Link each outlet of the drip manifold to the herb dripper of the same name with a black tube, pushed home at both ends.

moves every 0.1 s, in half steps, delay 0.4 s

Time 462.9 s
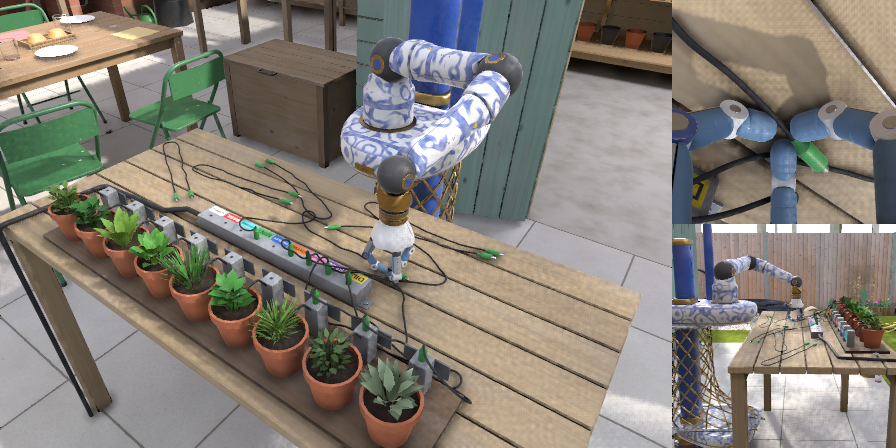C536 R529682459500600500592500461011t500486632i511507632m488506632e587589508

Rt500505500
Rt500506499i500500499
Rt500501499i499499499m501500499
Rt500502498i496497498m504498498
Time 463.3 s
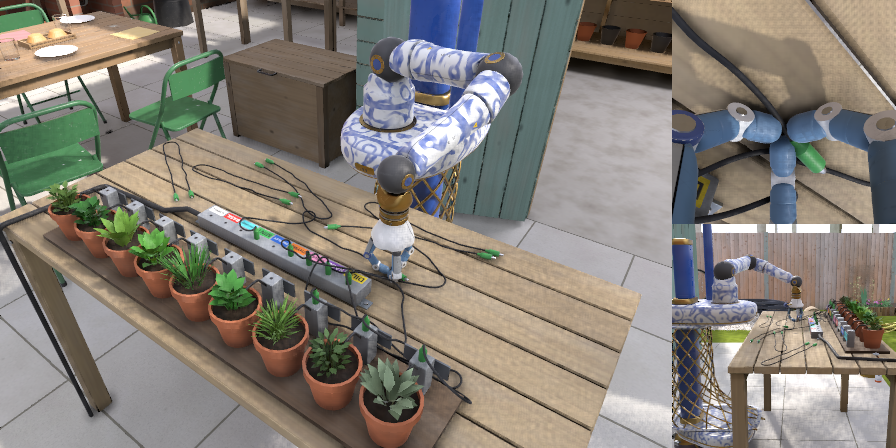C536 R529682459500600500592500461006t500490633i510506633m490505633e587589508

Rt500503497i493495496m507496496
Rt500505497i492494495m508496495
R498502501t500505497
R497494502
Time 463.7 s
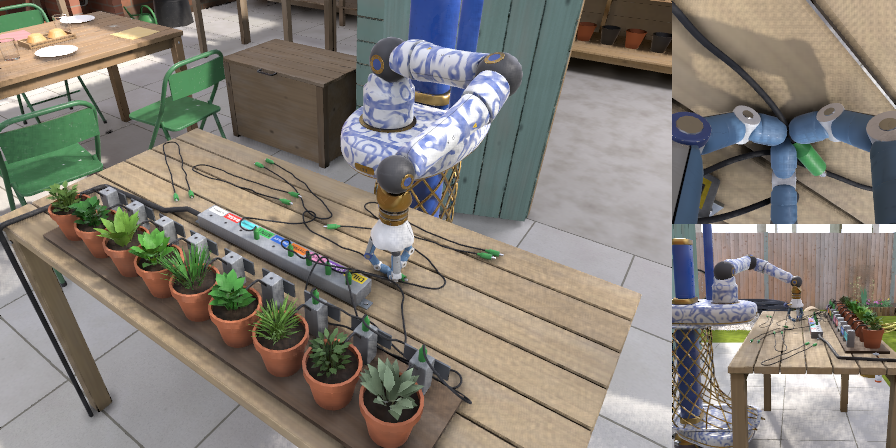C536 R528682459500600500592500461005t500493633i510507633m490506632e587589508

R494484505
R491472509i494495496m505499498
R489462513t500502499i496496498m503500499
R488456514i497497498
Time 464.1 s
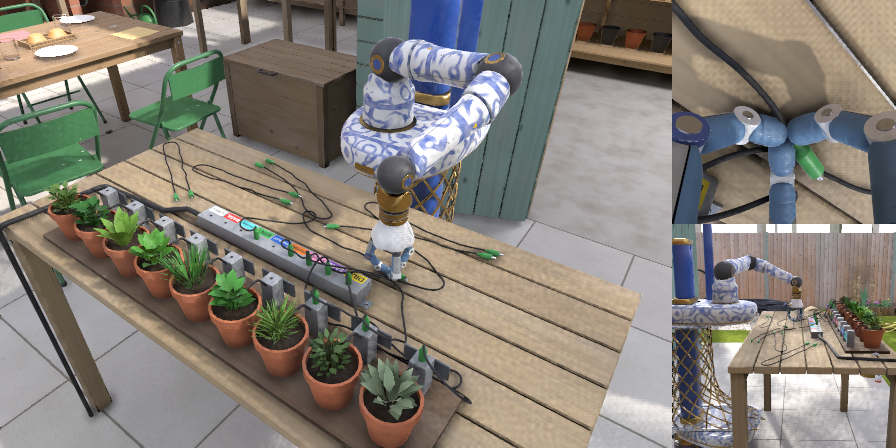C536 R528682459500600500592500461001t500493632i509506632m492503631e587589508

R488458514
R493474510m503500499e503490505
hold
hold
